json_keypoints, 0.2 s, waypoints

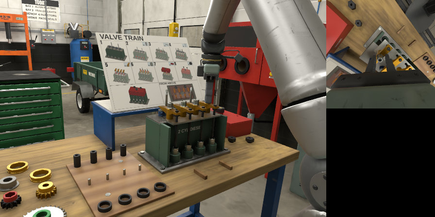R 539 -227 187, 0 -1 -100, -75 66 -1, 26. Base. Camera -55 367 366, 80 -54 -26, -55 -83 4
{"arm": {"points": [538.2, -226.4, 307.4, 555.8, -242.0, 187.6, 521.6, -212.0, 187.3]}, "base": [0.0, 0.0, 0.000]}

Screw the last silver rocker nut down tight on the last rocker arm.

{"arm": {"points": [539.0, -226.4, 307.4, 560.8, -232.8, 187.4, 516.8, -221.2, 187.4]}, "base": [0.0, -0.1, 0.000]}
